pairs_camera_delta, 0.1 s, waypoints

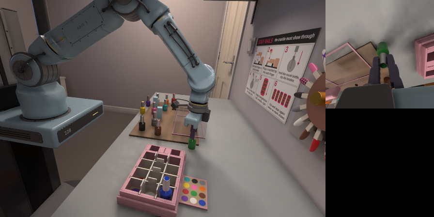R 114 89 573, -6 93 35, -42 29 -86, 14. Base. Camera 342, 6 -93 -36

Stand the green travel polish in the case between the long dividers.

position x=+0 y=-3 z=-2 grip=-14 | base forward=+0 left=+0 turn_left=+0.0
